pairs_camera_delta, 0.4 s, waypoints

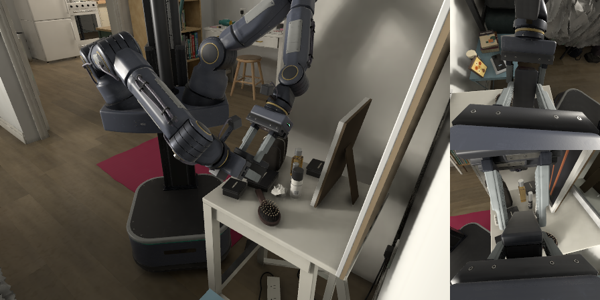R 55 57 767, 56 34 76, 66 37 -65, 64. L 66 7 751, -52 85 -4, -66 -37 65, 46. Camera 1190, -1 -86 -50

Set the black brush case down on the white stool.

R: position x=+0 y=+0 z=+0 rotation rx=+0.0 ry=+0.0 rz=+0.0 grip=-59 | L: position x=+0 y=+0 z=+0 grip=-10
